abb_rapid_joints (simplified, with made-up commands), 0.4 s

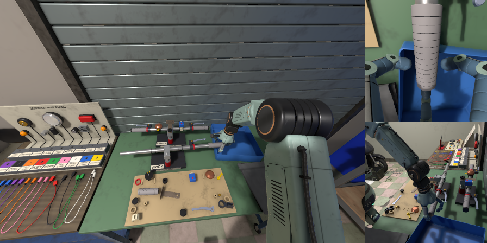R joints 8 37 90 9 38 11, 568 -61 101, 14 6 -99, 89 -44 10, 53, tips 0 -34 135, 30 17 135, -30 17 135. Torso joints 279. Base. Camera 57 208 739, 77 -2 -64, -3 -100 0
MoveAbsJ [8.0,37.0,89.9,9.1,38.5,11.0], v10, fine, tool0;
g_MoveTo 52.5;
Set_thumb [0.0,-34.4,135.3];
Set_index [29.5,17.4,135.0];
Set_middle [-29.6,17.0,134.9];
Set_torso [279.0];
Set_base [0.0,0.0,0.0];

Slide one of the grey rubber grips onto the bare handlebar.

MoveAbsJ [14.5,40.5,85.5,28.9,48.3,-9.8], v200, fine, tool0;
g_MoveTo 53.0;
Set_thumb [0.0,-34.5,135.4];
Set_index [30.0,17.6,135.3];
Set_middle [-30.1,17.2,135.2];
